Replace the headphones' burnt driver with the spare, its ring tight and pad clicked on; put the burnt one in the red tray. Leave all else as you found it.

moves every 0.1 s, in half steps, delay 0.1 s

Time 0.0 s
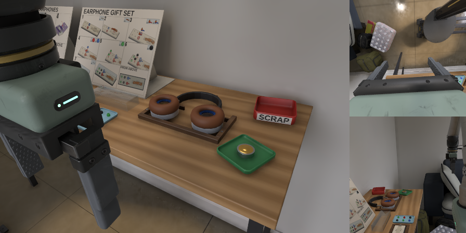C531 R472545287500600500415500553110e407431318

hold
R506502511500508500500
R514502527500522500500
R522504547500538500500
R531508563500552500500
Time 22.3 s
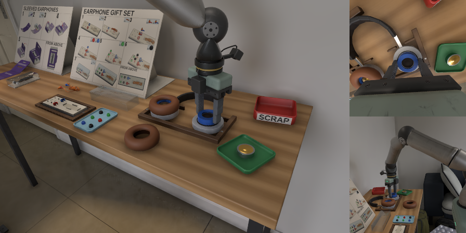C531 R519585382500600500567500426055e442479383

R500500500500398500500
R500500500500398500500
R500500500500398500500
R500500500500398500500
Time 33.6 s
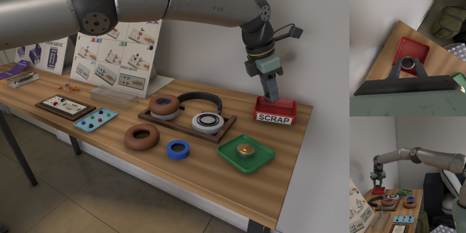C531 R566579397534594502507500400037e465510357

R501534502
R500534500
R500524500
R500516500
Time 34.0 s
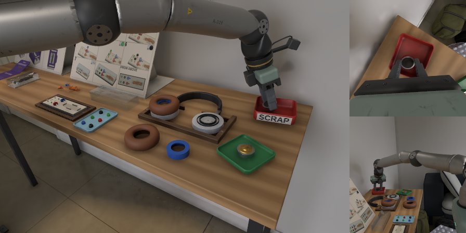C531 R566587397534594502507500400037e466515358

R500510500
R500504500
R500502500502500499510
R500500500502500499509
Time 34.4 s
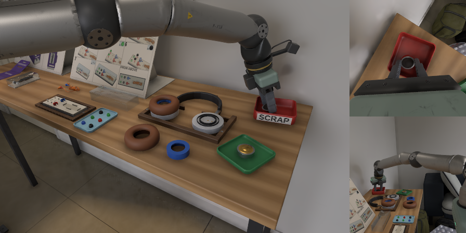C531 R566588397534594502507500400039e466515357

hold
hold
hold
hold
R500484500
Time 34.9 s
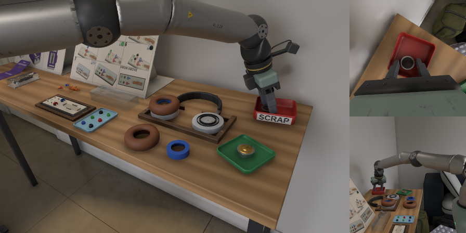C531 R566588397534594503507500400046e466515357

R499464498
R491446487499502503500
R482440469499504507512
R467456445501506511500e501422436
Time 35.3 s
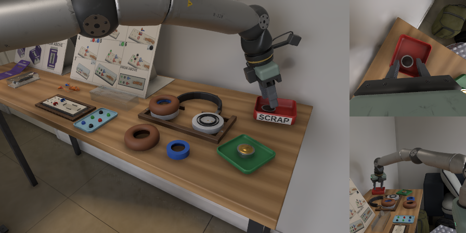C531 R565581396534594502506500400046e466508355

R451480424503508514500
R444494414503508519500
R441500413502510521500
R442502411500512522500
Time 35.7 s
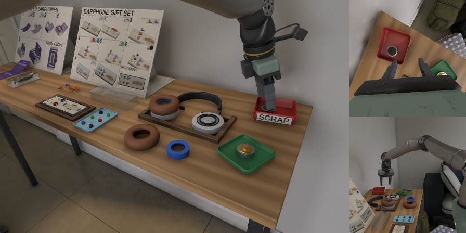C531 R555575381524597502501502400058e465491339

R442502411500510522500
R446506418499510521500
R451514424500510518500
R464524444500506513500
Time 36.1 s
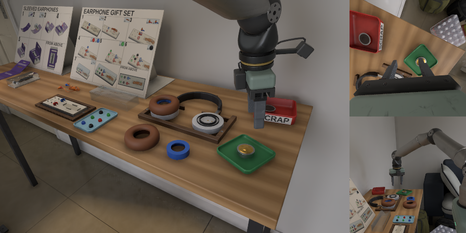C531 R543576361509600500492501400058e462483325

R477530465499504512500
R488526486
R497518495499502503500
R499508498
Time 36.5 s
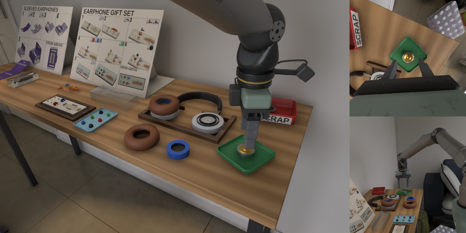C531 R537582353501600500488500401058e462484320

hold
R500500500
hold
hold
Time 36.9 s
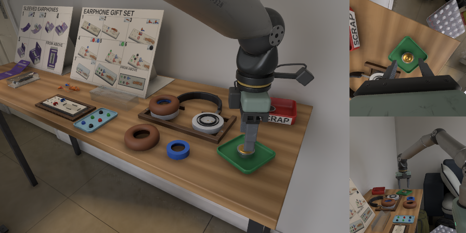C531 R537582353500600500488500401058e462484320

hold
R502512499
R502524499
R502528499
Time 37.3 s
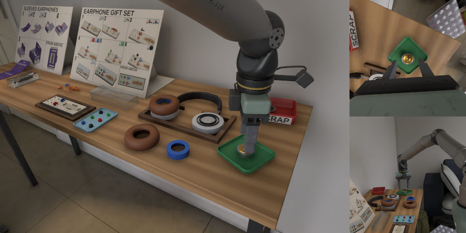C531 R537584353500600500488500401058e463485320

R500528500
R500520500
R500512500
R500506500
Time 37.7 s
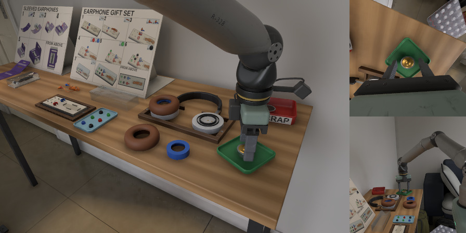C531 R538589352500600500488500401058e464488321

R500504500
R500502500500500500460
R500500500500500500460
R500500500500500500460
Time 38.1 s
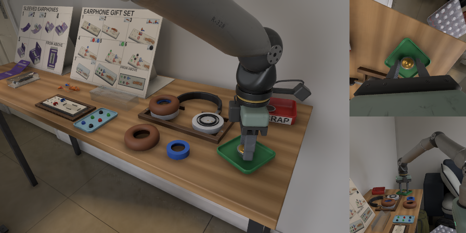C531 R538590352500600500488500401038e464489321

R500500500500500500490
R500500500500500500490
R500500500500500500490
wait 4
R500480500
R498460505
R488444520e488468499
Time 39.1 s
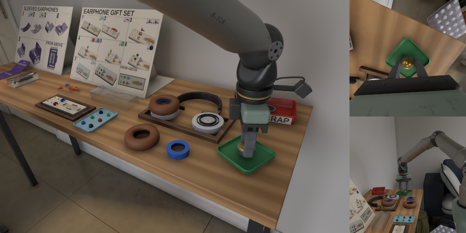C531 R538587352501600500488500401038e464488321

R476442540
R461460563
R449484583
R445498589
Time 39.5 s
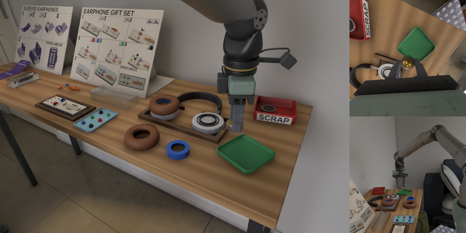C531 R531577364501600500488500401038e460479323

R450502582
R460508566501500502500
R470514547
R483514524
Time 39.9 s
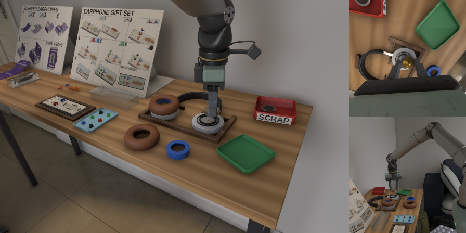C531 R520579381500600500488500401038e458474333

R494512510
R499508503
hold
hold
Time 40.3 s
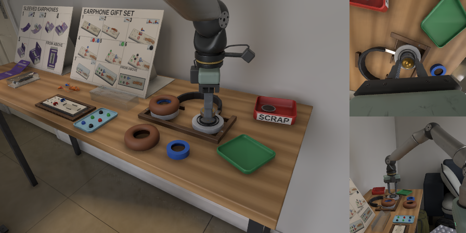C531 R519581382500600500488500401038e459475334

R500500500
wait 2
R500506500
R500514500
R501516502
R503514501
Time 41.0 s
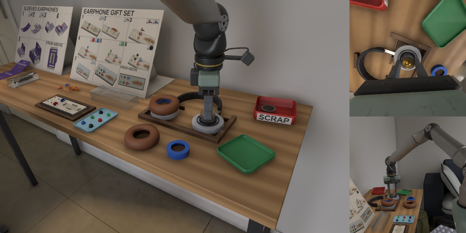C531 R519583382500600500488500401038e459476334

R502512499
R500510500
R500508500
hold
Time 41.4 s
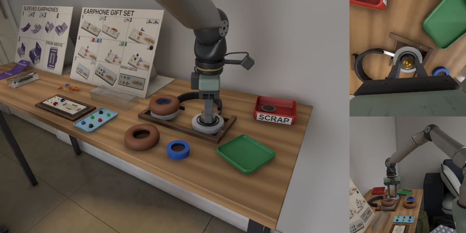C531 R519585382500600500488500401038e460478334

R500502500
hold
hold
R500502500500500500512
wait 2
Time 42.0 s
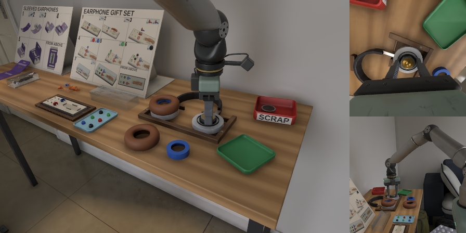C531 R519586382500600500488500401050e460478335

hold
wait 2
R499482498500498500500
R495466496500494500522
R481464476500492500500
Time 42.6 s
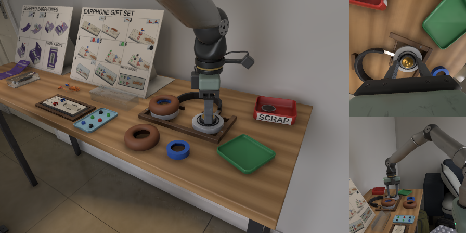C531 R519582382500600500490500401055e459476334

R463472454500490500500
R448482439500488500500
R441494429500486500500
R443502428500486500500
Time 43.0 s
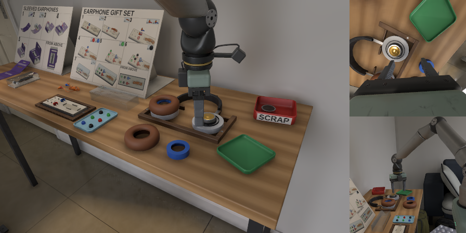C531 R508578369501600500499500400072e452465324

R445506434501488502500
R458516450499492503500
R472522467498494501500
R485520483500496500500
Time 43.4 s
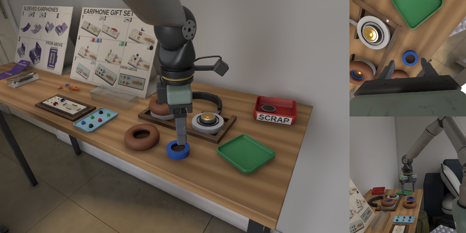C531 R500580358500600500506500400072e448460318

R495514494500498500500
R501508497
hold
R500500500
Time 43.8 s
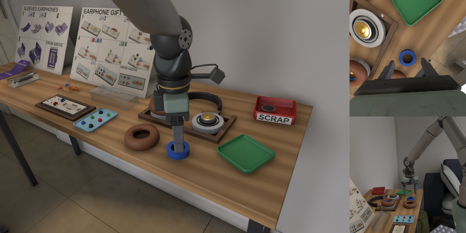C531 R499583357500600500507500400072e448461317

hold
hold
hold
R500512500
R500524500
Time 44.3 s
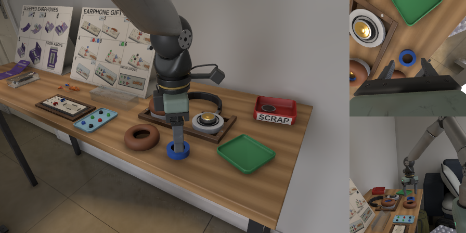C531 R499583357500600500507500400072e449461317

R501530502
R499528503e514520497
R500522500e512516496
R499514498
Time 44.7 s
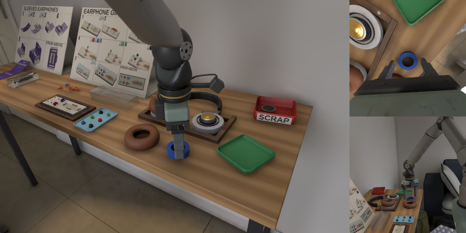C531 R498589357500600500507500400072e451464317

hold
R500502500
hold
R500500500500500500460
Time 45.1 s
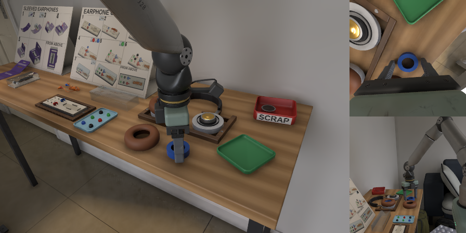C531 R498591357500600500507500400072e452466317

R500500500500500500460
R500500500500500500460
R500500500500500500490
R500500500500500500490
R500500500500500500490
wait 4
R500480500500496500500
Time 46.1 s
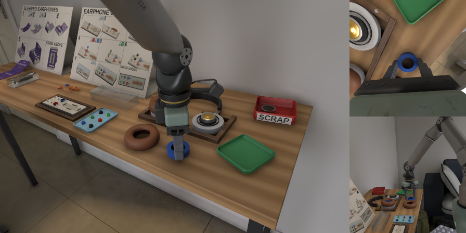C531 R498591357500600500507500400054e452466317

R502460504500490500500
R511444512500486500500
R524438528501482502500
R543454552501478502500
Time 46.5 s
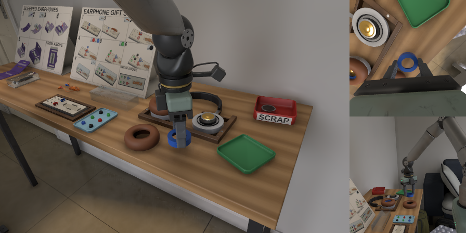C531 R501579360500600500518500402054e449462316

R559478571500476500500
R562494576500476500500
R559500571499480498500
R547508557499484498500
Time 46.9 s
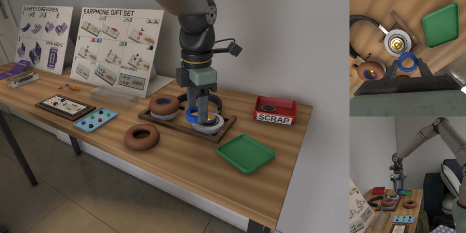C531 R512576374499600500533500406054e454468322

R533514542500488500500
R521512523502494499500
R510510511502496499500
R502508504
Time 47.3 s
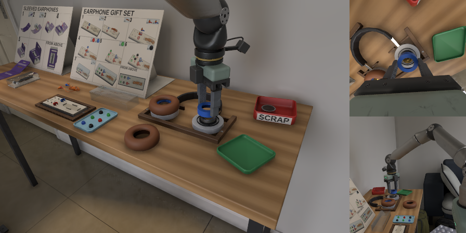C531 R519579382500600500541500409054e460477329

R500504500
hold
hold
hold
R500508500
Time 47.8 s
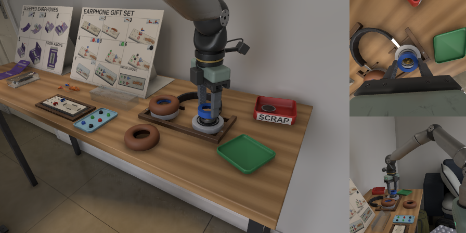C531 R519580382500600500541500409054e460478329

R500516500
R500518500
R499516498
R499514498
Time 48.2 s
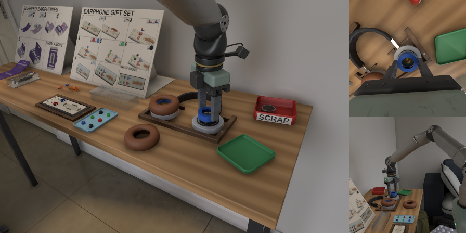C531 R519583382500600500541500409054e461479330

R500508500
R501504497
R500502500497504499500
R502502499500526500500
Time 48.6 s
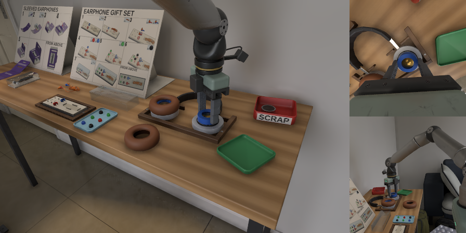C531 R519584382500600500540500408054e461480330

R500502500500552500500
R500502500500576500500
R500502500500594500500
R502502499500602500500
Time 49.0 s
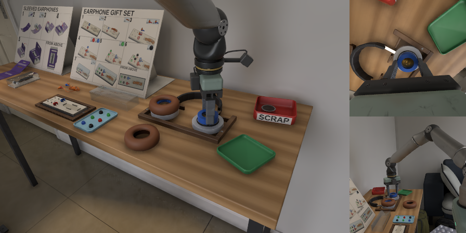C531 R519584382500600500486500401054e459477335

R502502499500604500500
R502502499500602500500e492490524
R500502500500602500500
R500502500500602500500
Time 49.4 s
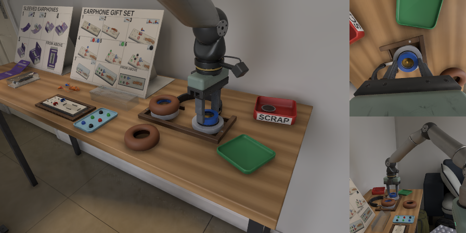C531 R519584382500600500419500441054e457474341

R500502500500602500500
R502502499500602500500
R502502499500602500500
R502502499500602500500
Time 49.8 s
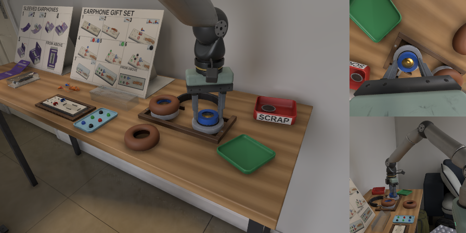C531 R519585382500600500401500516054e455472348

R500502500500602500500
R500502500500602500500
R502502499500602500500
R502502499500604500500
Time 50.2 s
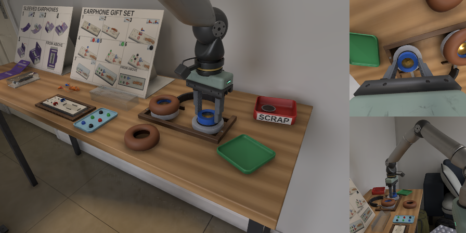C531 R519585382500600500434500576054e453471353

R502502499500604500500
R502502499500602500500
R500502500500602500500
R500502500500602500500
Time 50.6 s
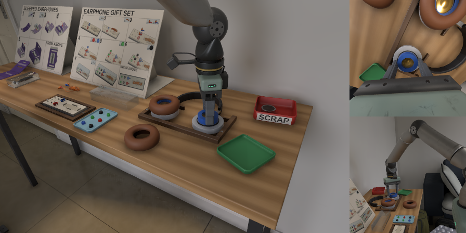C531 R519585382500600500518500598054e450471363

R502502499500602500500
R502502499500602500500e491506527
R502502499500602500500
R502502499500602500500
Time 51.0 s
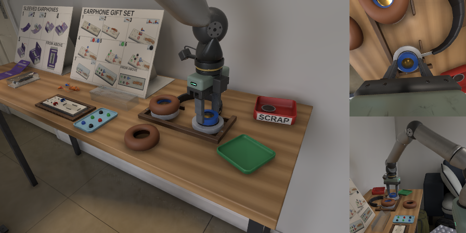C531 R519585382500600500583500556054e447473369

R500502500500602500500
R499502498500602500500
R499502498500602500500
R502502499500602500500
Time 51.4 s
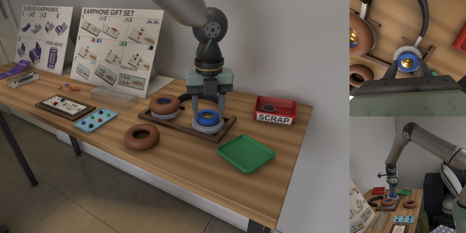C531 R519585382500600500599500490054e445474375

R502502499500602500500
R502502499500604500500
R500502500500600500500
R499502498500584500500
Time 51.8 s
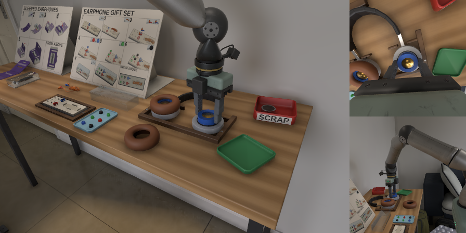C531 R519585382500600500562500422054e443478381

R499502498500564500500
R501502497500536500500
R502502499
hold
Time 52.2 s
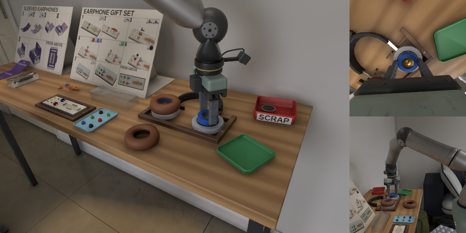C531 R519585382500600500527500404054e441480385

hold
R502502499500498500512
hold
hold
hold
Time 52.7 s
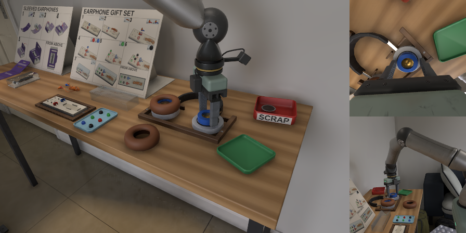C531 R519585382500600500527500404066e441480385

R498500501500486500500
R498500501500462500500
R500500500500434500500
R500500500500412500500
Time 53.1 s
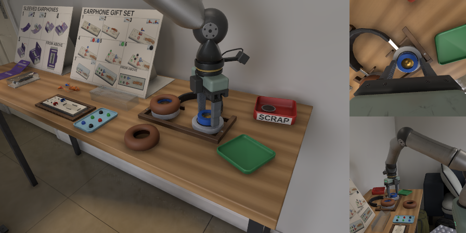C531 R519585382500600500540500409066e442479384

R500500500500402500500
R500498500500398500500
R500500500500398500500
R500500500500398500500
